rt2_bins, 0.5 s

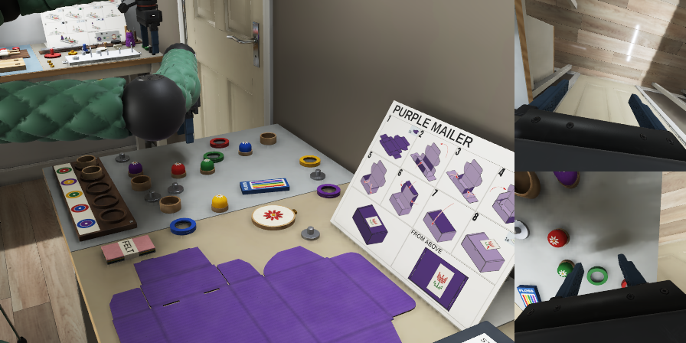R 764 -32 80, -1 0 -100, 0 100 0, 63. L 810 416 231, 0 0 -100, 0 100 0, 110. Base. Camera 321 -1417 647, 39 81 -43, 90 -44 -1

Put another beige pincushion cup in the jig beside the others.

0 225 134 128 128 128 128 109 128 128 128 128 128 128 0 128 128 128
